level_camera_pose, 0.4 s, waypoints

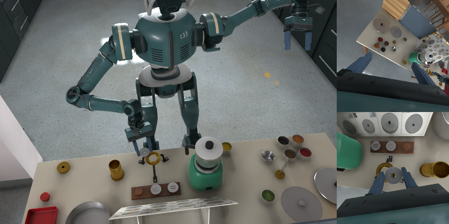R -129 969 677, 19 88 -44, -93 2 -38, 47. L 530 638 964, 1 77 -64, -90 -27 -35, 110. Base. Camera 1107, -2 73 69, 100 2 0
R468742419519588456407502462047 L632660491501577436410473465110 B500500500

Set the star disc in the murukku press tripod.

R471745428526587459414502450037
